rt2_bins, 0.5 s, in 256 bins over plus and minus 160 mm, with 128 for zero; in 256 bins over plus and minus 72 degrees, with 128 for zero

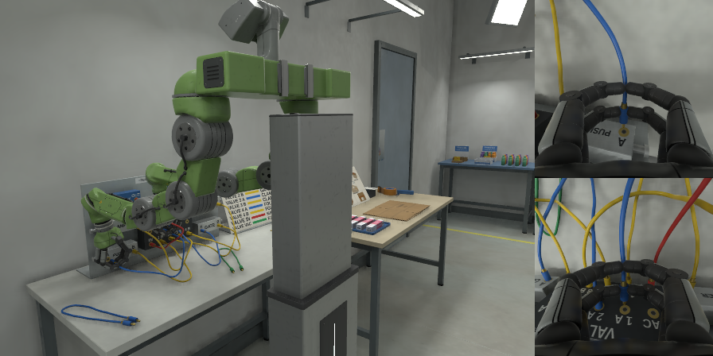R 604 -31 128, 1 -16 -99, 1 99 -16, 0, tips 18 -7 131, 18 6 131, -18 12 130, -18 -12 129. L 605 193 68, 1 -21 -98, 1 98 -21, 0, tips 18 8 132, 18 -6 131, -18 -11 130, -18 12 130. Base. Camera -624 779 578, 64 -75 -16, -76 -65 -2

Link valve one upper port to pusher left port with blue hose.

0 140 128 128 128 124 129 254 128 128 128 128 128 128 128 128 128 128 128 128 141 128 128 128 125 129 255 128 128 128 128 128 128 128 128 128 128 128 128 128 128 128
